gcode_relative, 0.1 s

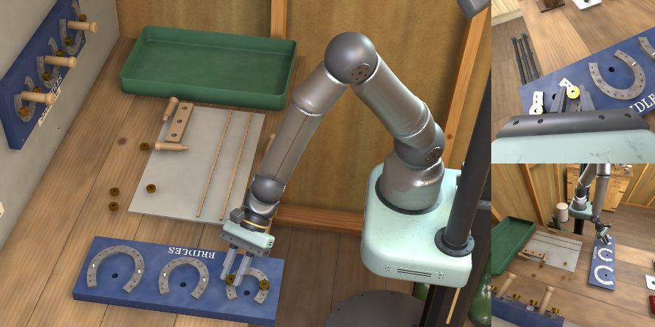R 420 333 56, 25 66 -71, 94 -35 0, 24. Base. Camera 193 1322 1373, 14 -71 -69, -98 -19 0

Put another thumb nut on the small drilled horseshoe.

G91 G1 X0.0 Y0.0 Z0.0 A0.0 B0.0 C0.0 S33.8
